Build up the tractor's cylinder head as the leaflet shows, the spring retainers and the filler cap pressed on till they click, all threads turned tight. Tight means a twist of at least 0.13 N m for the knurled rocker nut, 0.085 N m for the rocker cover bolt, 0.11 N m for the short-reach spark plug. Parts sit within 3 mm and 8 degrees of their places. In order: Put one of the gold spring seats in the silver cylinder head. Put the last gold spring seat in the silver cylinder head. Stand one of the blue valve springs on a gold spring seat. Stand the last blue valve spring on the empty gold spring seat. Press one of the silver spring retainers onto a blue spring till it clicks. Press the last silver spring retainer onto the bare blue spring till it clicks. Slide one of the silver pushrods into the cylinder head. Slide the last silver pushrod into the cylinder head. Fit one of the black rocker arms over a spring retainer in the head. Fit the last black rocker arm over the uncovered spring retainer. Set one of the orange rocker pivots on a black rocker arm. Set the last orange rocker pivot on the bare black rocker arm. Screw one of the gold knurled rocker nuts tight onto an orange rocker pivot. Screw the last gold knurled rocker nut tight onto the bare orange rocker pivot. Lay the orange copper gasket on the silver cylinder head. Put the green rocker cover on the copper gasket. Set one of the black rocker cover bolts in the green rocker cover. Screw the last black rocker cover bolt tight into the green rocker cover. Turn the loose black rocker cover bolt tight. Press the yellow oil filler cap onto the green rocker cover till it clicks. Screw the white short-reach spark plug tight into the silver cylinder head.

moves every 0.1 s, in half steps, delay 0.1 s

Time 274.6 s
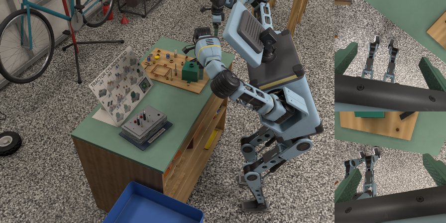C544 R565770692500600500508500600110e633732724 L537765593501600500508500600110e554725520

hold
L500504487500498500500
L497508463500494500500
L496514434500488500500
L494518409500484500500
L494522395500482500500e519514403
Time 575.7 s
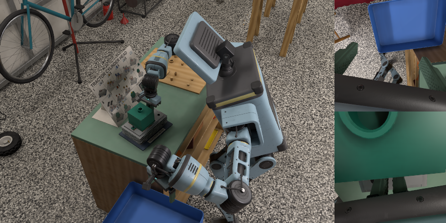C544 R466826579492599491432501573009e500763655 L486786431500600500435500576110e552764409

R501500498492604489500e500498500
R500500500494566493500
R499500502498518499510
R498500504503460504504
R497500505507414508500
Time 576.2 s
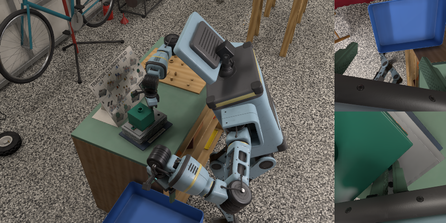C544 R466826578492599491470506595016e499762655 L486786431500600500435500576110e552764409

R496500503508392511500e500496500
R497500501508388511500
R497500501508388511500
R496500503508396511500e499496497
R497500501506434507500
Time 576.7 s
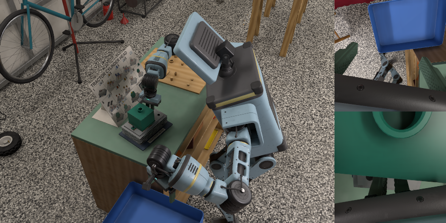C544 R465826579492599490404495528013e500763655 L486786431500600500435500576110e552764409

R500500500502482501487
R503500499497542496500
R503500499493588492500
R504500497492608489500e500500500
R504500497490612489500
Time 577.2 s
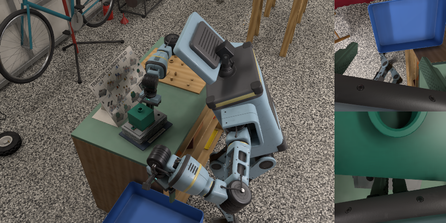C544 R466826579492599491413497549009e500763655 L486786431500600500435500576110e552764409

R504500497490612489500
R501500498492604489500e500500500
R500500500494566493500
hold
R499500502500504500500
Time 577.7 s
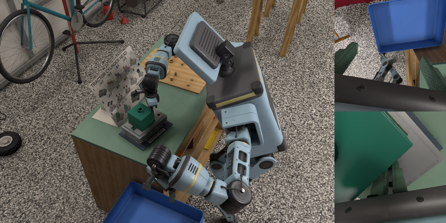C544 R466826578492599491475507597009e499762655 L486786431500600500435500576110e552764409

hold
R499500502500500500500
hold
R498500504500492500510
R498500504505454504504
R498500504507412508500
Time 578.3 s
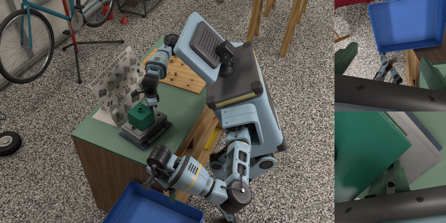C544 R466826579492599491470507595019e499763655 L486786431500600500435500576110e552764409

R497500501508392511500e500496500
R496500503508390511500
R496500503508388511500
R496500503508396511500e500496500
R497500501506434507500
